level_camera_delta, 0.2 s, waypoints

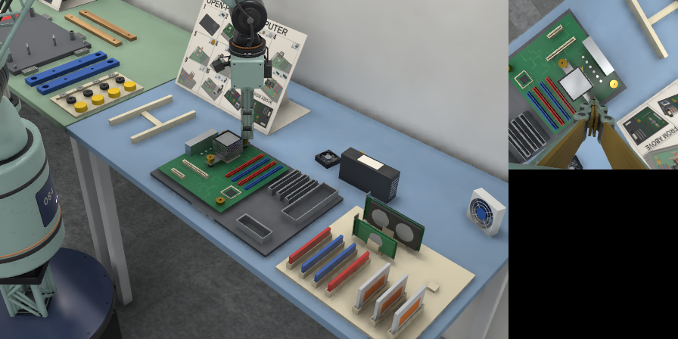R -12 891 1325, 0 100 1, -1 -1 100, 0. Base. Camera 1744, 0 61 79, 100 -1 0

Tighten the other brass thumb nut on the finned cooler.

R499504498499512500500 B500500500
